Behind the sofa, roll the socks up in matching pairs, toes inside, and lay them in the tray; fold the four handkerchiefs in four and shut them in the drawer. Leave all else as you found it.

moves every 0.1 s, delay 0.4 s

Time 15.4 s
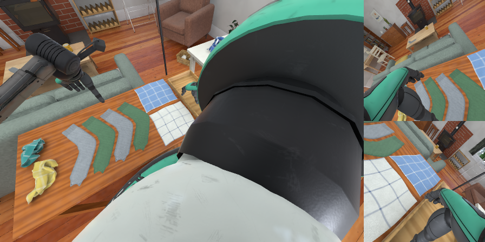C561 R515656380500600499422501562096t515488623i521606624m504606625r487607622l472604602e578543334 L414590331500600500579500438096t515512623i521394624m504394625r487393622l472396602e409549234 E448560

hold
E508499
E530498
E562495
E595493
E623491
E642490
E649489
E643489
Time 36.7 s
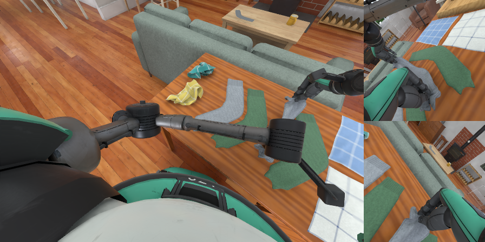C562 R614603328500600500527500596000t514539625i522550625m505550625r488546622l472548609e614573222 L570603275500600500409500459000t514457624i521448626m502451626r488453622l472451609e470580293 E515555

R489489509 L489489509
R485493512 L485493512
R481495515 L481495515
R478497518 L478496519
R478498519 L478497519
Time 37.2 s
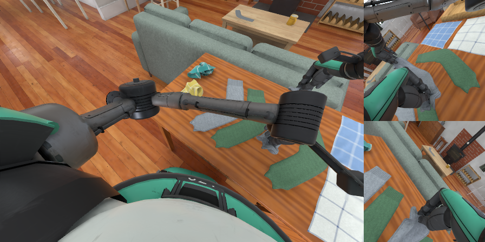C562 R608590330500600500527500596000t514539625i522550625m505550625r488546622l472548609e615571227 L566590279500600500409500458000t514457624i521448626m502451626r488453622l472451609e470569302 E515555

R485499513 L485498512
L494500504
L500500500
hold
hold
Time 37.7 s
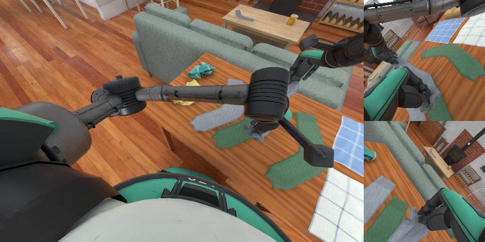C562 R599588338500600499527501596000t514539625i522550625m505550625r488546622l472548609e611572238 L557588287500600500409500458000t514457624i521448626m502451626r488453622l472451609e459569306 E515555

hold
R499499500
hold
hold
hold
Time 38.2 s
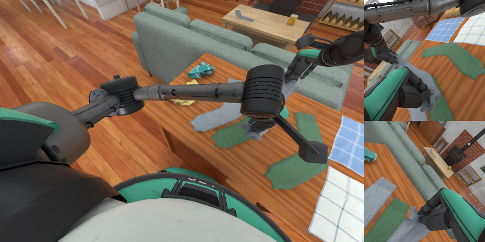C562 R598588339500600500527500596000t514539625i522550625m505550625r488546622l472548609e610573240 L555588288500600500409500458000t514457624i521448626m502451626r488453622l472451609e458569306 E515555

hold
hold
hold
R500500500
hold
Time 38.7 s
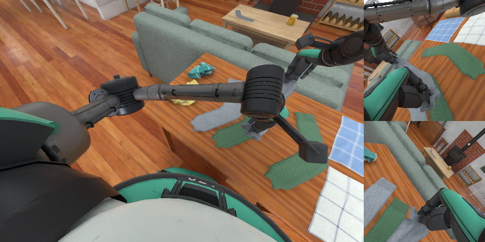C562 R598588339500600500527500596000t514539625i522550625m505550625r488546622l472548609e610573240 L555588288500600500409500458000t514457624i521448626m502451626r488453622l472451609e458569306 E515555

hold
hold
R492496506 L492496506
R484493512 L484493512
R480492515 L481493516
R480495515 L481495516
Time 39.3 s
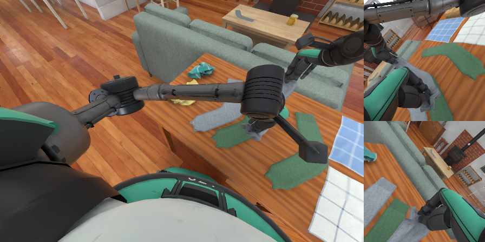C562 R598588339500600500527500596000t514539625i522550625m505550625r488546622l472548609e610573240 L556588288500600500409500458000t514457624i521448626m502451626r488453622l472451609e458569306 E515555

R481497515501500500500 L482497515500501500500
R482499515 L482499514
R482501515 L481501515
R481504515 L481504516e474497500
R481508515 L482508516
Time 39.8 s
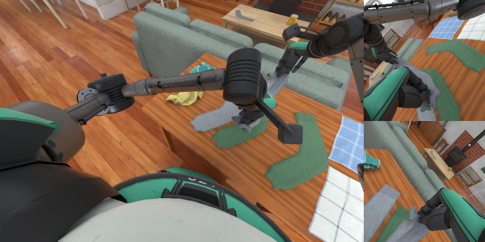C562 R590585345500600499527500596000t514539625i522550625m505550625r488546622l472548609e606572247 L548585294500600500409500458000t514457624i521448626m502451626r488453622l472451609e450568307 E515555

R483511514 L483511514
R487514511 L487514511
R491516508 L491516508
R493520505 L493520505
R495523504 L494523504
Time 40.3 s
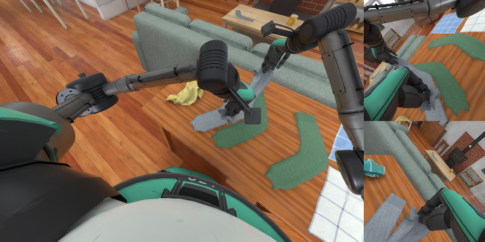C562 R579588354500600500527500596000t514539625i522550625m505550625r488546622l472548609e600573255 L538588303500600500409500459000t514457624i521448626m502451626r488453622l472451609e437567307 E515555

R494524505 L494525504
R494524506 L494523506
R493522506 L493522506
R492522506 L491522507
R491521507 L491521507
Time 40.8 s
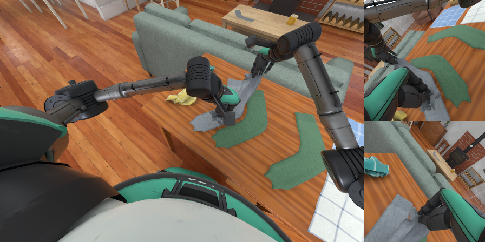C562 R575597357500600500527500596000t514539625i522550625m505550625r488546622l472548609e595576257 L533597306500600500409500459000t514457624i521448626m502451626r488453622l472451609e429570303 E515555

R490520508 L490520508
R490520508e492501505 L490520508
R490520508 L490520508500499499500
R491519509 L490520508
R491519508 L490519508500500500500
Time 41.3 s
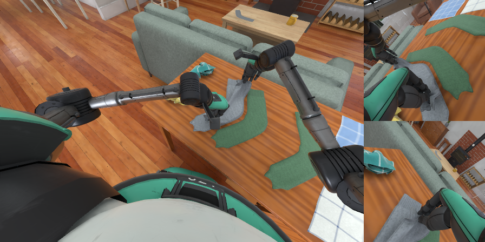C562 R571610361500600500527500596000t514539625i522550625m505550625r488546622l472548609e591579258 L529610310500600500409499459000t514457624i521448626m502451626r488453622l472451609e423572299 E515555

R494512505 L494512505
hold
hold
hold
hold
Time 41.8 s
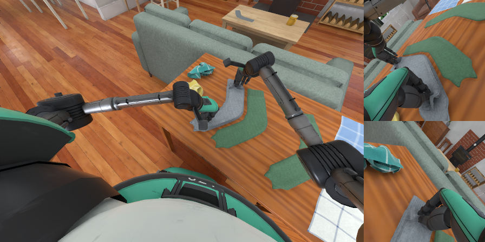C562 R565620366500600500527500596000t514539625i522550625m505550625r488546622l472548609e586580260 L524620315500600500409500459000t514457624i521448626m502451626r488453622l472451609e417573295 E515555

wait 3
R500501501i497481491r500501500l500501500 L499501499t505469484i498521491
R500502502500501501500t504523490i498491496m500500499r499508501l499506501 L498502499t504481491i499511495m502501497r499493501l498494501
R500502503t502498498i500510501m499511500r498524503l498519501 L497502499t502506499i500490501m500485501r499481501l498484502
R501502503t501480500i500523501m499521501r499529501l500526500 L497502499t501522500i500479500m501478500r500473500l500473500
R501501503t502475500i500523500m500520501r500520500l501520499 L497501499t502527500i500474499m501476499r500479499l502478499
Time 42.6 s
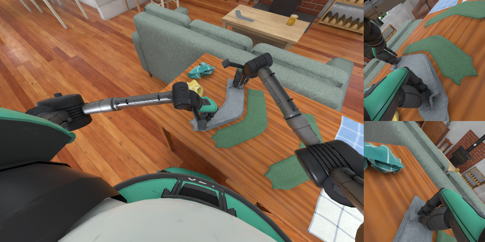C562 R565621366500600500527500596000t514539625i522550625m505550625r488546622l472548609e585580261 L523621315500600500409500459000t514457624i521448626m502451626r488453622l472451609e417573295 E515555

R500501502i499516499m500514500r502508498l501511499 L497501498t501523500i500480497m501485499r501489499
R500500503t500491500i499508499m500509500r501503498l501506499 L497500498t500510500i500488497r501495499l501494499
R501499503t500499500i500503499 L497500499i500497500
R501499503r500502499l501503500 L497499499i500501500r500498500
R501500503 L497500498t500499500i500502501
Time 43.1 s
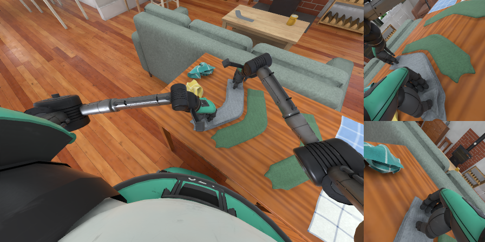C562 R565622367499600500527500596028t515525625i521568627m504568626r486574624l471572610e584580262 L522622314500600500409500459026t515473624i521433627m503431626r487428622l471427610e415573294 E515555

R501500503 L497500498
R501499503 L497500498
R501499504 L497499498
R501500504 L497500498
R502500503 L496500498
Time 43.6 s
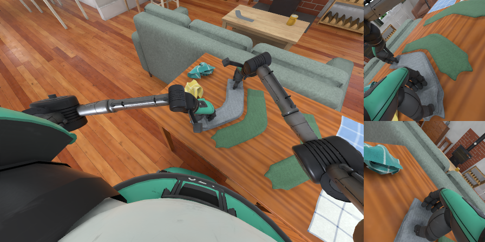C562 R566622369499600500527500596044t515517625i521576625m504576626r487577622l472579609e583579263 L520622313500600500409500459044t515483624i521423625m504424625r488423622l472421609e414573294 E515555

R502499503 L496500498
R501499502
hold
hold
hold
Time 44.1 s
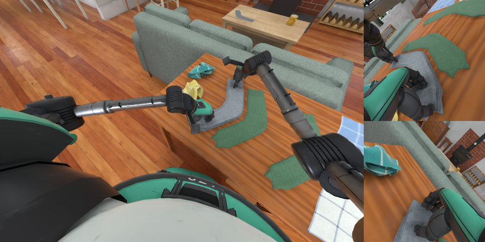C562 R567622371499600500527500596044t515517625i521576625m504576626r487577622l472579609e583578264 L519622312500600500409500459044t515483624i521424625m504424625r488423622l472421609e412572293 E515555

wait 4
R502489498 L501489498
R503478497 L502478497e501493507
R504473498500499499500 L502474497e502491509
R503476498 L502476497500499500500
R502484499 L501484498
hold
